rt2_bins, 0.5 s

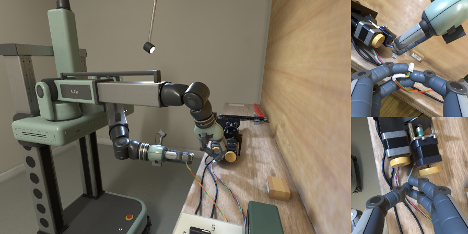R 757 -228 916, 23 39 -89, 97 -16 18, 0, tips 0 -5 145, 12 6 148, -12 2 146. L 686 -278 917, 99 15 -8, 17 -86 48, 0, tips 0 8 129, 12 -9 132, -12 1 129. Camera 813 -854 1224, -30 92 -27, 95 31 0

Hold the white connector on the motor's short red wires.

0 128 128 128 128 128 128 219 128 120 129 128 136 128 128 135 128 128 128 128 128 128 128 255 128 128 128 128 128 128 128 128 128
